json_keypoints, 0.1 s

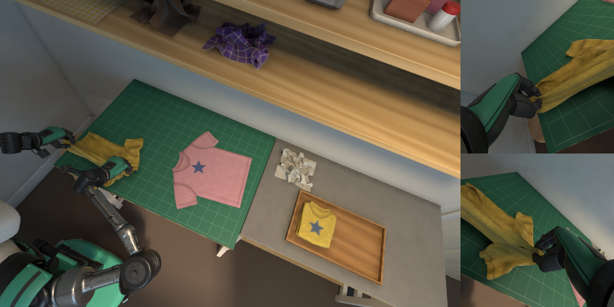R 546 -139 84, 10 1 -99, 99 5 10, 0, tips 16 45 121, 20 61 125, 4 60 124, -13 56 122, -27 58 109. L 555 120 86, 9 -1 -100, -100 3 -9, 0, tips 16 -47 120, 20 -61 125, 4 -60 125, -12 -56 122, -28 -58 109. Base. Camera 325 -625 1007, 48 9 -87, 39 -91 12
{"right": {"points": [534.5, -140.3, 203.1, 536.5, -139.7, 82.7, 556.5, -138.8, 84.8], "thumb": [15.8, 45.3, 120.8], "index": [20.3, 60.8, 125.0], "middle": [3.6, 60.2, 124.5], "ring": [-12.5, 56.3, 122.0], "little": [-27.5, 58.4, 109.4]}, "left": {"points": [543.8, 121.8, 205.5, 545.0, 120.7, 85.1, 564.9, 120.2, 87.0], "thumb": [16.0, -46.6, 120.4], "index": [20.4, -61.3, 125.2], "middle": [3.9, -60.0, 124.6], "ring": [-12.5, -55.7, 121.8], "little": [-27.8, -58.2, 108.9]}, "base": [0.0, 0.0, 0.000]}

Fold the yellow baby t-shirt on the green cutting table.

{"right": {"points": [539.7, -142.5, 213.5, 543.3, -142.3, 93.2, 563.2, -141.0, 95.4], "thumb": [18.2, 59.7, 114.2], "index": [20.5, 48.7, 120.7], "middle": [4.0, 54.6, 122.2], "ring": [-12.5, 56.9, 121.9], "little": [-27.6, 58.4, 109.4]}, "left": {"points": [544.0, 120.2, 216.4, 547.3, 119.6, 96.0, 567.2, 119.2, 98.2], "thumb": [17.4, -59.2, 114.6], "index": [20.0, -47.4, 120.1], "middle": [4.3, -55.2, 122.4], "ring": [-12.5, -56.4, 121.8], "little": [-27.8, -58.1, 108.9]}, "base": [0.1, 0.1, 0.001]}
